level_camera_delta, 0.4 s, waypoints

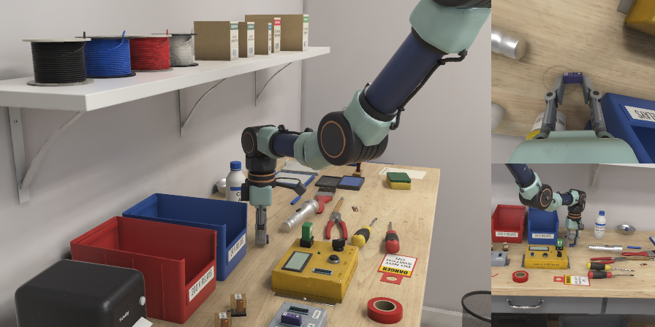R 35 496 1200, 0 100 -1, -6 -1 -100, 31. Base. Camera 517, 0 26 97, 100 0 0

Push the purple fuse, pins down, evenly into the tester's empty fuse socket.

R499505498501506500517 B500499500
